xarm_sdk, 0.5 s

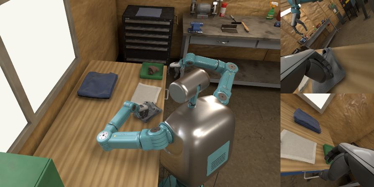R 557 -298 1023, 9 2 -100, 98 15 9, 39, tips 15 20 124, 21 74 125, 4 74 125. L 458 48 852, 3 -14 -99, -21 97 -14, 8, tips 15 -35 124, 21 -58 125, 4 -58 125. Base. Camera -405 724 1979, 62 -46 -64, -59 -81 1
right.set_servo_cartesian([556.8, -298.0, 1022.7, 174.7, -0.2, 98.7])
right.set_gripper_position(347)
right.move_thumb(14.8, 19.7, 124.2)
right.move_index(20.9, 73.7, 125.0)
right.move_middle(4.2, 74.1, 125.1)
left.set_servo_cartesian([458.1, 48.2, 851.6, -171.8, 0.2, -168.0])
left.set_gripper_position(72)
left.move_thumb(14.8, -35.3, 124.1)
left.move_index(21.1, -58.4, 125.3)
left.move_middle(4.4, -58.4, 125.3)
base.move(0.0, 0.0, 0.0)

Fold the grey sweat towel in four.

right.set_gripper_position(345)
right.move_thumb(14.9, 20.1, 124.2)
right.move_index(20.9, 73.3, 124.9)
right.move_middle(4.3, 73.7, 125.0)
left.set_servo_cartesian([464.4, 60.2, 849.9, -172.0, -0.3, -172.2])
left.set_gripper_position(82)
left.move_thumb(15.0, -34.1, 124.4)
left.move_index(21.0, -58.3, 125.8)
left.move_middle(4.4, -58.4, 125.4)
